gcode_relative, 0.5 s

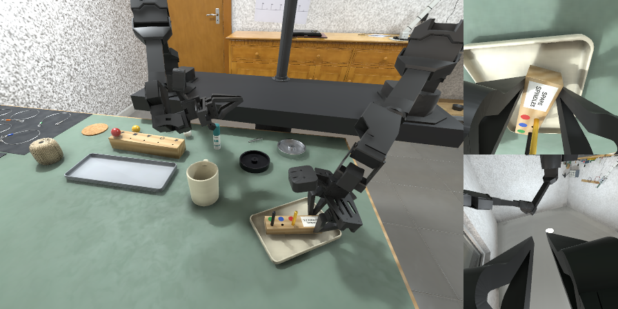R 408 -79 239, -40 88 27, -91 -37 -17, 17. L 569 145 23, 8 -25 -96, 96 28 0, 35. Camera 913 41 443, -78 -21 -59, -26 97 0

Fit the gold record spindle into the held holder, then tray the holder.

T2 G91 G1 X-0.6 Y-0.6 Z2.3 A-0.2 B0.2 C0.1 S52.4
